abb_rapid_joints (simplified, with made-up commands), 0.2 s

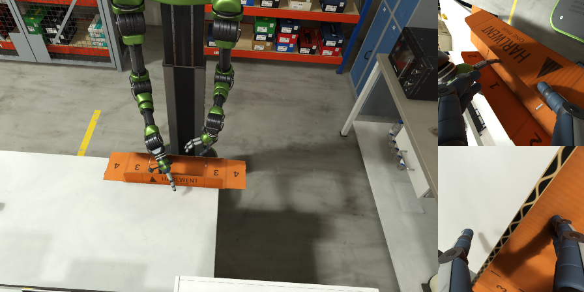R joints -19 -4 85 26 -30 148, 509 -35 836, 20 15 -97, -80 -55 -25, 126, tips 0 -74 146, 12 74 147, -12 73 147. L joints -6 -19 116 3 -96 -62, 370 99 927, 25 -64 -73, -27 67 -69, 95, tips 0 55 146, 12 -58 146, -12 -58 147. Torso joints 758. Base. Camera 1489 194 2354, -63 2 -77, -4 100 5
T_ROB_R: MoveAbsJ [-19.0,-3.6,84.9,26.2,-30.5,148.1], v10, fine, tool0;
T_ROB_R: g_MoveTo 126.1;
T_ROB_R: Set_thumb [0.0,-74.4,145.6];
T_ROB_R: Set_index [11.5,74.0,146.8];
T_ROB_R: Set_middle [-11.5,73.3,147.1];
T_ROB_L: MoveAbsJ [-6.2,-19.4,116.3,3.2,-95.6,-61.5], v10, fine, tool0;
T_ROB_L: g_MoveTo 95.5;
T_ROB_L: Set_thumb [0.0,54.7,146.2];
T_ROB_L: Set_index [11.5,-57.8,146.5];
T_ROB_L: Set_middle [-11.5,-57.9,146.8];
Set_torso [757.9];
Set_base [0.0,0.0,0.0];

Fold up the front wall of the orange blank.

T_ROB_R: MoveAbsJ [-18.8,-4.4,83.3,32.9,-27.0,140.7], v150, fine, tool0;
T_ROB_R: g_MoveTo 117.2;
T_ROB_R: Set_thumb [0.0,-75.4,145.6];
T_ROB_R: Set_index [11.5,68.6,148.9];
T_ROB_R: Set_middle [-11.5,70.4,148.0];
T_ROB_L: MoveAbsJ [2.7,-22.2,118.3,8.7,-96.4,-86.9], v200, fine, tool0;
T_ROB_L: g_MoveTo 96.4;
T_ROB_L: Set_thumb [0.0,55.8,146.8];
T_ROB_L: Set_index [11.5,-58.2,146.4];
T_ROB_L: Set_middle [-11.5,-57.7,146.7];
Set_torso [756.9];
Set_base [0.1,-0.2,0.0];
